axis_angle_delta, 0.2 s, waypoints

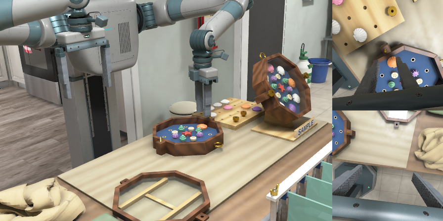R 463 -381 266, 0 0 -100, 0 -100 0, 128. L 544 46 88, 1 0 -100, 94 -35 1, 42. Base. Camera 1359 -962 566, -66 66 -34, 72 69 -5

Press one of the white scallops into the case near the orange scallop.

right position: 0.0 0.0 0.0; rotation: -0.87 -0.50 0.03 0.1
left position: -2.0 5.0 1.0; rotation: 0.00 0.02 -1.00 28.6
base: 0.0 0.0 0.0
